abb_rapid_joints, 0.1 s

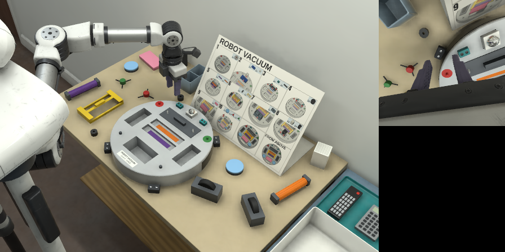R joints -47 101 94 93 80 86 -24, 786 8 906, 0 0 -100, -36 -93 0, 41. Torso joints 605. Base. Camera -98 -742 1906, 55 42 -72, 61 -79 0
MoveAbsJ [-47.1,100.7,93.9,92.7,79.5,85.9,-23.6], vmax, fine, tool0;
g_MoveTo 41.4;
Set_torso [605.2];
Set_base [0.0,0.0,0.0];

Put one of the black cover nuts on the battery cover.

MoveAbsJ [-45.9,100.2,95.5,88.4,79.5,84.8,-34.1], vmax, fine, tool0;
Set_base [-0.2,0.1,0.0];
